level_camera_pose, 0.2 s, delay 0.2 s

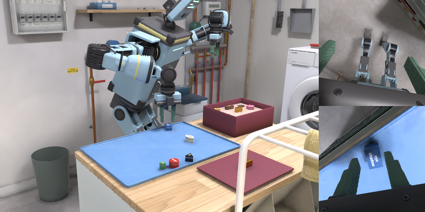R 37 483 1411, 0 100 0, 97 0 26, 39. L 324 264 1936, 0 100 0, -39 0 -92, 110. Base. Camera 535, 0 29 96, 100 0 0
R509621603500600500597500526039 L581566734500600500461500408110 B500500500

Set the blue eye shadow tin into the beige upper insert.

R510623602
